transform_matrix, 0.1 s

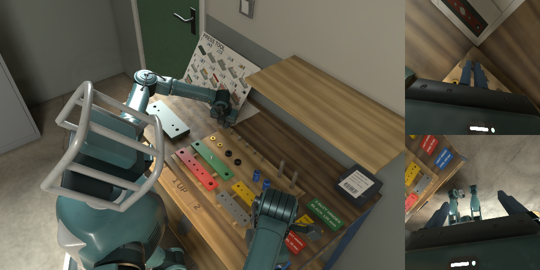R 375 -181 337, 0 0 -100, 0 -100 0, 110. L 447 549 59, 17 28 -94, 85 -53 0, 9. Base. Camera 194 -481 1055, 10 70 -71, 99 -14 0
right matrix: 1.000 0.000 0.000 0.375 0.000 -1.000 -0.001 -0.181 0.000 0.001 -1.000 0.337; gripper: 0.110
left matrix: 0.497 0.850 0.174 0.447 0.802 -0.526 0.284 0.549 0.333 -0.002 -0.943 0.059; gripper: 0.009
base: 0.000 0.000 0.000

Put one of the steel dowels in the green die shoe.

right matrix: 1.000 0.001 0.000 0.375 0.001 -1.000 -0.001 -0.181 0.000 0.001 -1.000 0.337
left matrix: 0.497 0.850 0.174 0.447 0.801 -0.527 0.284 0.549 0.333 -0.002 -0.943 0.081; gripper: 0.000
